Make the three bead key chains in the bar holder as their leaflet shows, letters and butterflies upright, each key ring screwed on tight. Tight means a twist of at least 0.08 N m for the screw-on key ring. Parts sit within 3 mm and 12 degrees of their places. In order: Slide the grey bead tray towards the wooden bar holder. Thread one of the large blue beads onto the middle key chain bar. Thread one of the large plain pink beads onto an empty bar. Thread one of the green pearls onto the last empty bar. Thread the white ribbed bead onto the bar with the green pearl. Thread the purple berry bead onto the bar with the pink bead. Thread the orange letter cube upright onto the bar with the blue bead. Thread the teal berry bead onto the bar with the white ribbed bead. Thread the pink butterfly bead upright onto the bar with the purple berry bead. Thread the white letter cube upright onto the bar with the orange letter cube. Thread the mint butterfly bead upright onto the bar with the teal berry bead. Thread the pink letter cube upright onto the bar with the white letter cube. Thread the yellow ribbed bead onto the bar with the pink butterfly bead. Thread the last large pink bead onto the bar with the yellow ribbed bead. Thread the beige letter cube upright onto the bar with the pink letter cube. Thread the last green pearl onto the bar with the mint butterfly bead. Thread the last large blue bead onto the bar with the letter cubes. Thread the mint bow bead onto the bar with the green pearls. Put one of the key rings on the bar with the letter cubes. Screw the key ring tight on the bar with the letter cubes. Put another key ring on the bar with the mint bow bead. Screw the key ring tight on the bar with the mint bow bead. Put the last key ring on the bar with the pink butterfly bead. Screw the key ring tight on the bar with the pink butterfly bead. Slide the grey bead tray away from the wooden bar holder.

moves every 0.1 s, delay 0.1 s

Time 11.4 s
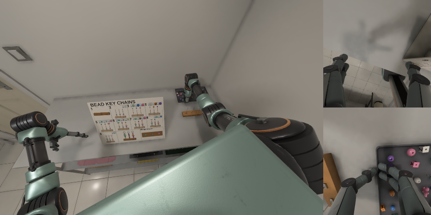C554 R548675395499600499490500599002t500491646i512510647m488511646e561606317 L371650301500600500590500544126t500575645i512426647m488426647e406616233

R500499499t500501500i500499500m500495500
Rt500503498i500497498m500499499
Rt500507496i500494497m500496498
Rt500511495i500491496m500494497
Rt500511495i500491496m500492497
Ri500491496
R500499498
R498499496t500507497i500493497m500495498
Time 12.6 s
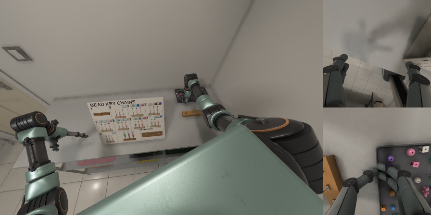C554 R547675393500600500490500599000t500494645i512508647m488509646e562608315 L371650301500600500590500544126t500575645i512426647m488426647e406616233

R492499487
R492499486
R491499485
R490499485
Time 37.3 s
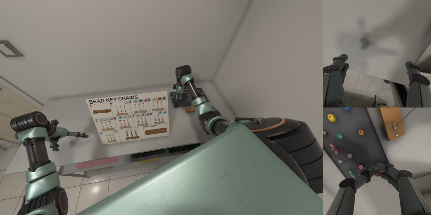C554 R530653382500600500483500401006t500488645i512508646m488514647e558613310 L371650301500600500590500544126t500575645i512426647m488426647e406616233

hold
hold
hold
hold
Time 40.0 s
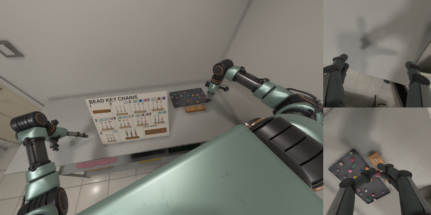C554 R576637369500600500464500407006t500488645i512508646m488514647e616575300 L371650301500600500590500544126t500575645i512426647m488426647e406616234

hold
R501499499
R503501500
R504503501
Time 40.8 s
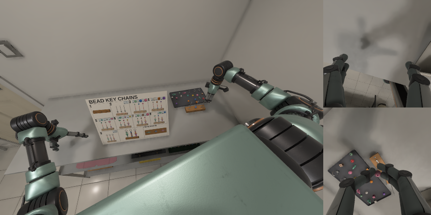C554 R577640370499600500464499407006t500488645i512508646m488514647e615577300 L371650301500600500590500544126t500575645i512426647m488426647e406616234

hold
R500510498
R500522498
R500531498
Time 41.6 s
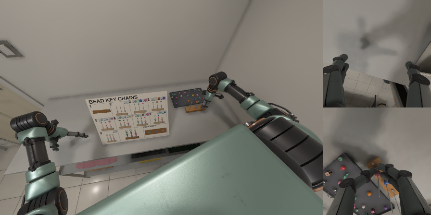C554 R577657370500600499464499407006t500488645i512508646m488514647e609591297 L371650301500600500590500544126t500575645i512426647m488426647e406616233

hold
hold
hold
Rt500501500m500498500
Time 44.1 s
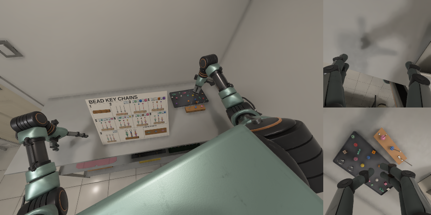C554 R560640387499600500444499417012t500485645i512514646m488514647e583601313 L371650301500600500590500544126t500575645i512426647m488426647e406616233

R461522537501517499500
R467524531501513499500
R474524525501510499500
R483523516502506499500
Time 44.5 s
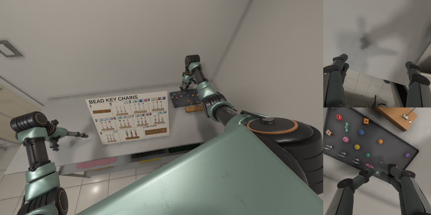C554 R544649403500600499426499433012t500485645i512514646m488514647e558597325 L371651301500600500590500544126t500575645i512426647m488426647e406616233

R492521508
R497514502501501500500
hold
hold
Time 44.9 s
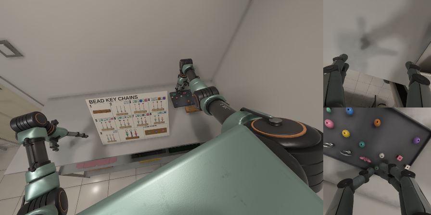C554 R539658408500600499422500437012t500485645i512514646m488514647e550592330 L371650301500600500590500544126t500575645i512426647m488426647e406616233

hold
R501506498
R502513498
R501514498
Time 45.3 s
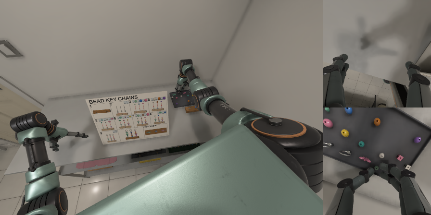C554 R539659409500600500422500437012t500485645i512514646m488514647e550592330 L371650301500600500590500544126t500575645i512426647m488426647e406616233

R500510499
R500505499
hold
hold
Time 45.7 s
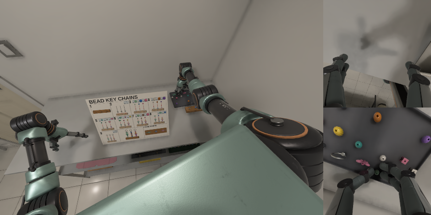C554 R539664409500600500422500437012t500485645i512514646m488514647e549590331 L371650301500600500590500544126t500575645i512426647m488426647e406616233

hold
Rt500504500i500495500m500495500
hold
Rt500505500i500495500
Rt500505500i500495500m500494499
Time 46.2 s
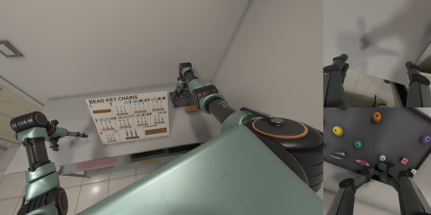C554 R539664409500600500422500437006t500488645i512510647m488512647e549590331 L371650301500600500590500544126t500575645i512426647m488426647e406616233

Rt500499500i500495500m500496499
Rt500501499i500499499m500497499
hold
Rt500503499i500501500m500497499
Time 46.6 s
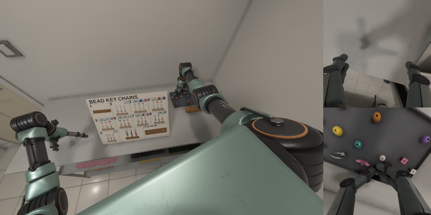C554 R538664409500600500422500437003t500489645i512506646m488512647e549590331 L371650301500600500590500544126t500575645i512426647m488426647e406616233

hold
hold
R501490498
R500481498
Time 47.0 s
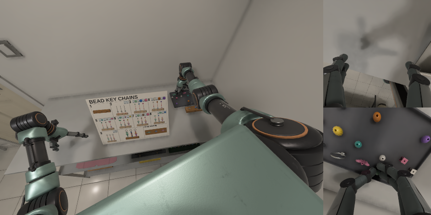C554 R539664409500600500422500437002t500490645i512507646m488512647e549590331 L371650301500600500590500544126t500575645i512426647m488426647e406616233

R500484499
hold
R500498498500499500500
hold
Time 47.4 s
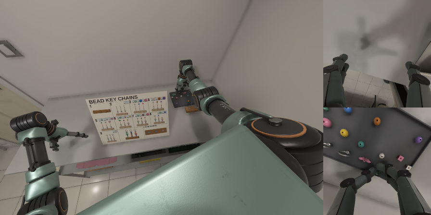C554 R538659409500600500422500437002t500490645i512507646m488512647e550592330 L371650301500600500590500544126t500575645i512426647m488426647e406616233

R500499498500500500500
R501497498
R506487494500498500500
R511477487500496500500
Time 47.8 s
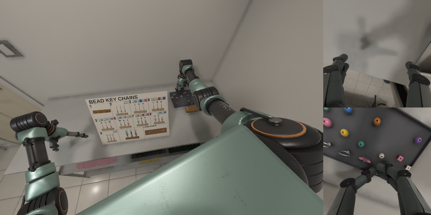C554 R539658408500600500423500437002t500490645i512507646m488511647e550592330 L371650301500600500590500544126t500575645i512426647m488426647e406616233

R516473479500492500500
R520473472500488500500
R520473465500485500500
R519472458499483500500
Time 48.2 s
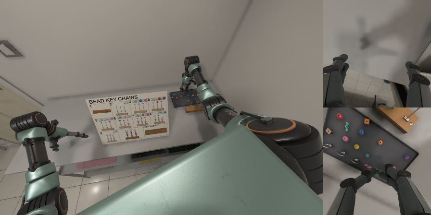C554 R546647399501600501433501426002t500490645i512507646m488511647e561600323 L371650301500600500590500544126t500575645i512426647m488426647e406616233

R516473453499482501500
R513474449499480501500
R508480449499482500500
R502487453499487500500
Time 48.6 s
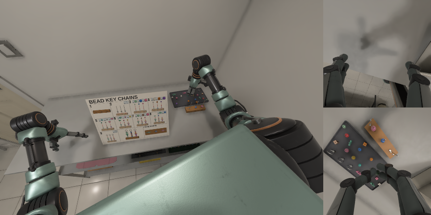C554 R552636378500600501456501410002t500490645i512507646m488511647e581604311 L371650301500600500590500544126t500575645i512426647m488426647e406616233

R498497464499493501500
R497507480499497501500
R498510491
R499506497
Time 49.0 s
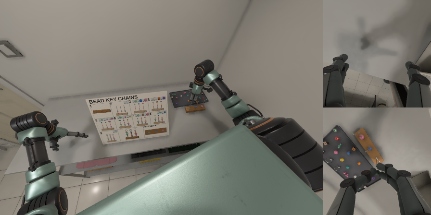C554 R551637366500600501464501407002t500490645i512507646m488511647e594602303 L371650301500600500590500544126t500575645i512426647m488426647e406616234

R500501499499500500500
hold
hold
R505500500
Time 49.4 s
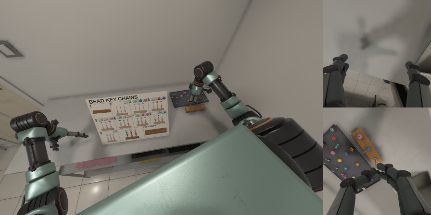C554 R551638365500600500465500406002t500490645i512507646m488511647e593603303 L371650301500600500590500544126t500575645i512426647m488426647e406616234

R508503500
R506505500
R503505499
hold
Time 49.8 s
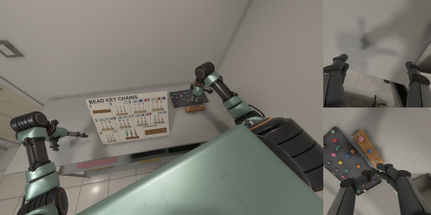C554 R553639366500600500465500407002t500490645i512507646m488511647e595602302 L371650301500600500590500544126t500575645i512426647m488426647e406616234

hold
R500499499
hold
R500501499
R500510499
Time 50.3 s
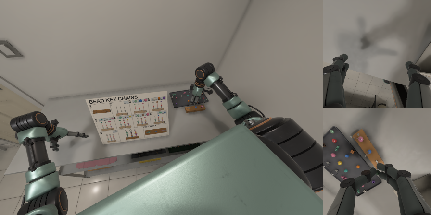C554 R553640366500600500464500407002t500490645i512507646m488511647e595602302 L371650301500600500590500544126t500575645i512426647m488426647e406616234

R501521499
R501531499
R500535499t500501500
R499529499m500499500
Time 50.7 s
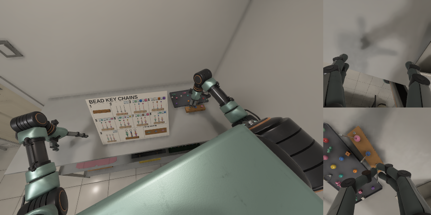C554 R553651366500600499464499407000t500491645i512507646m488509646e593606299 L371650301500600500590500544126t500575645i512426647m488426647e406616234

R500517499t500503501i500497500m500496500
R500506498t500503501m500496500
Rt500499500i500499500m500499500
Rt500500499
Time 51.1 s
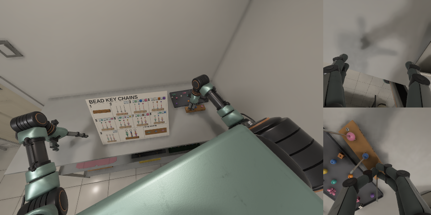C554 R553657366500600500464500407000t500493646i512505647m488507647e590609296 L371650301500600500590500544126t500575645i512426647m488426647e406616234

Rt500500499
Rt500499500i500502500m500501500
Rt500496500i500505500m500504500
Rt500493500i500508500m500507500
Rt500493500i500508500m500507500
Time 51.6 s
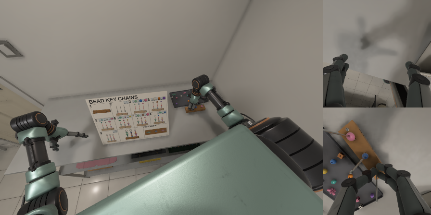C554 R553657366500600500464500407000t500491645i512507646m488508646e590610296 L371650301500600500590500544126t500575645i512426647m488426647e406616234

hold
hold
hold
hold
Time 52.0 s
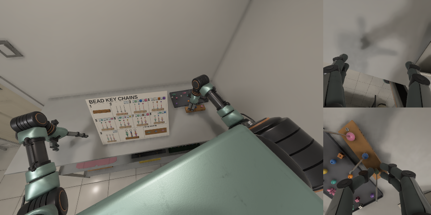C554 R553658366500600500464500407013t500484645i512514646m488515646e590610296 L371650301500600500590500544126t500575645i512426647m488426647e406616234

R500484499
R500468499
R500455499
R500451501
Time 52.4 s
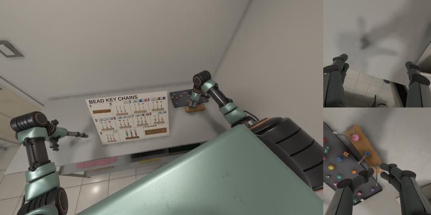C554 R553649366500600500465500407013t500484645i512515646m488515646e592607298 L371650301500600500590500544126t500575645i512426647m488426647e406616233

R498464508500502500500
R494483517500504500500
R488501533500510500500
R483513545500516500500
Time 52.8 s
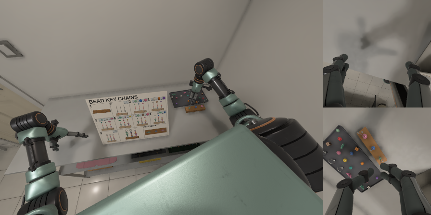C554 R551636372500600500460500408013t500484645i512515646m488515646e591603305 L371650301500600500590500544126t500575645i512426647m488426647e406616234

R481521549500520500500
R482526548501520500500
R485529541501517499500
R488531534501514499500
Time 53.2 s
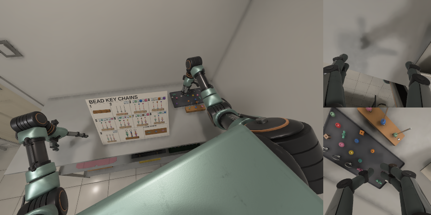C554 R544646392499600499436499423013t500484645i512515646m488515646e568605316 L371651301500600500590500544126t500575645i512426647m488426647e406616233

R492528521502509500500
R497523509
R500513502
hold
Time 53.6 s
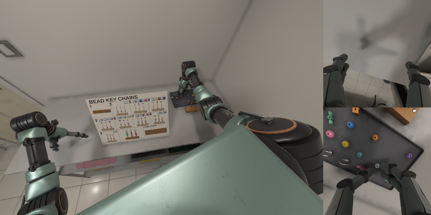C554 R541658401499600499428499430013t500484645i512515646m488515646e557601323 L371650301500600500590500544126t500575645i512426647m488426647e406616233

hold
hold
R501507500
R501513500
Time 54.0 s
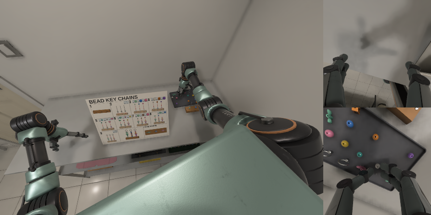C554 R541658401500600500428500430013t500484645i512515646m488515646e557601323 L371650301500600500590500544126t500575645i512426647m488426647e406616233

R500514499
R500510499500500499500
hold
R500500498
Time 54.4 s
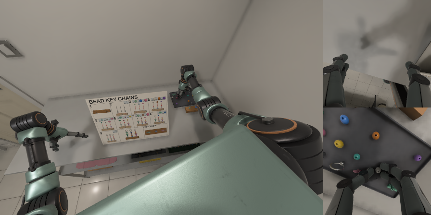C554 R541664401500600500428500430013t500484645i512515646m488515646e555601323 L371650301500600500590500544126t500575645i512426647m488426647e406616233

hold
R501499499
hold
Rt500503500i500496500m500496500
Rt500504500i500495500
